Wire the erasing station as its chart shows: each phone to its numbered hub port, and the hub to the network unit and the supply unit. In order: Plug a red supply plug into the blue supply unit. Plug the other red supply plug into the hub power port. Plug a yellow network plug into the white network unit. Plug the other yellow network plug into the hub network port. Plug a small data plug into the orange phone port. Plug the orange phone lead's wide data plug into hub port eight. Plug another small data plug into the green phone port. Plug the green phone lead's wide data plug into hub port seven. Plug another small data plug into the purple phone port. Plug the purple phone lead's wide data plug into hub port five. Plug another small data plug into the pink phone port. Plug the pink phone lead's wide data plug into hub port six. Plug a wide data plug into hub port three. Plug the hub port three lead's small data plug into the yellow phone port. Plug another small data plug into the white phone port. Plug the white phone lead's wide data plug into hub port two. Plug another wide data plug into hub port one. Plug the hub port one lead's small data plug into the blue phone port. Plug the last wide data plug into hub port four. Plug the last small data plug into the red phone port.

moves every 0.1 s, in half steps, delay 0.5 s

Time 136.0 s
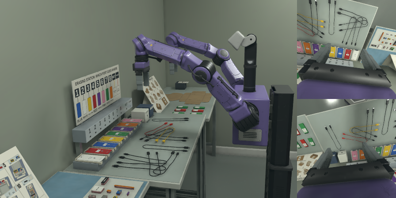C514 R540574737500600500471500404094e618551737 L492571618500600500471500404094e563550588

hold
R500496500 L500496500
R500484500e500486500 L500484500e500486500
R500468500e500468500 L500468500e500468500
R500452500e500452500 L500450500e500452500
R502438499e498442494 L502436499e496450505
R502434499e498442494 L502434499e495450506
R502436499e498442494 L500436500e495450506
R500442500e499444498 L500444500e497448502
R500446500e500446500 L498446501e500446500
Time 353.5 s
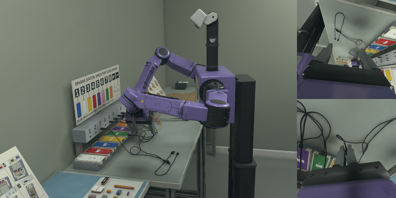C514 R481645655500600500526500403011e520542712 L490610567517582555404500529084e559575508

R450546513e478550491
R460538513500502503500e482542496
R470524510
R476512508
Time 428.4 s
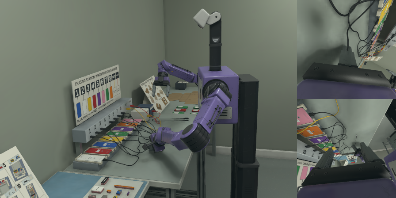C514 R516610727483582445596500471084e600600769 L496662635466561571474421556002e541602521

L501472502504500502500
L504448502508500504500
L508428504509500506500
L512412506511500504500
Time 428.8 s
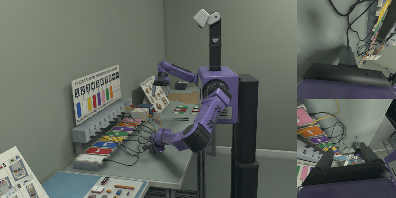C514 R516610727483582445596500471084e600600769 L496662635466560572475420555002e542603520

L516404508511500504500
L517410510510500503500
L516422508508500504500
L513444508e508490494
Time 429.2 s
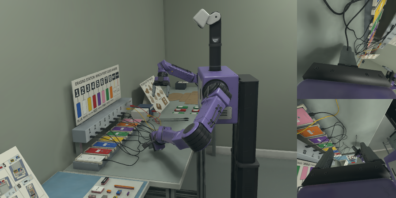C514 R516610727483582445596500471084e600600769 L497657635466558574476419553002e543601520

L509464506
L504488502
L500506500
L495528496
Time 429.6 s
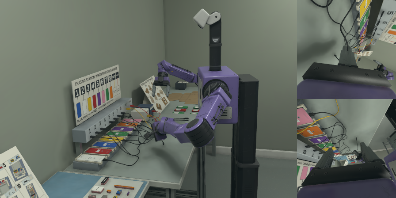C514 R516610727483582445596500471084e600600769 L499642637464553577478415548002e545596517

L492546496
L488562494
L485572494
L486576491497500500500
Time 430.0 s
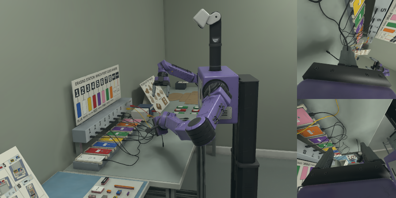C514 R516610727483582445596500471084e600600769 L501636637464551578478414547002e546594516

L487576492496500498500
L490570493493500498500
L491562494
L495546496496500498500
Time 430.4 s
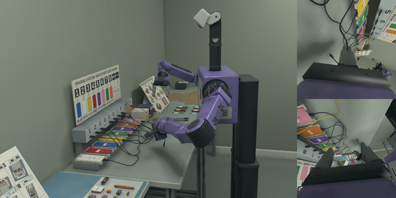C514 R516610727483582445596500471084e600600769 L499644637464551578478414546002e546597516

L496532498
hold
hold
L502502499
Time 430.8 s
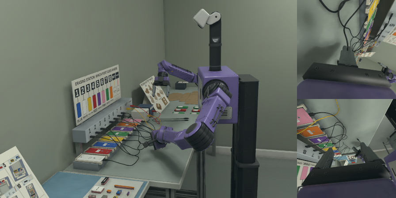C514 R516610727483582445596500471084e600600769 L497656636464553577478415548002e545601518

hold
hold
hold
hold
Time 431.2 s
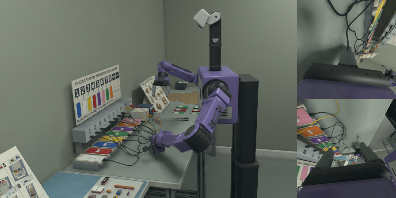C514 R516610727483582445596500471084e600600769 L496661635465554576477416549002e544603520

hold
L502496503500508500500
L506492505500516500500
L510486507500528500500e456446505
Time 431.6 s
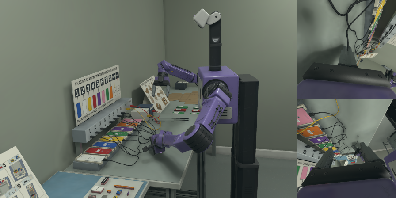C514 R516610727483582445596500471084e600600769 L496661635465554576477416549002e544603520

L513484508500534500500e441424512
L513484508500534500500e438416517
L506486505500528500500e447424520
L502490503498522501500e468458514
L501490502498520501500
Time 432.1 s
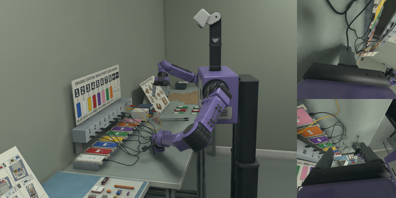C514 R516610727483582445596500471084e600600769 L497661636469554578480416550002e542601520

L508488504500526500500
L514482505502534499500
L515480506502538499500
L512480506502536499500
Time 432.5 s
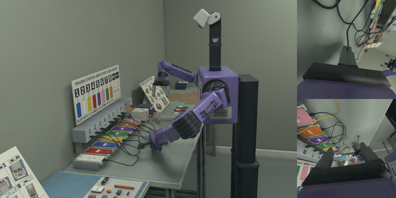C514 R516610727483582445596500471084e600600769 L499659637482554582488416553002e534590522

L509484506502528499500
L508490504502520499500
L504494502
hold
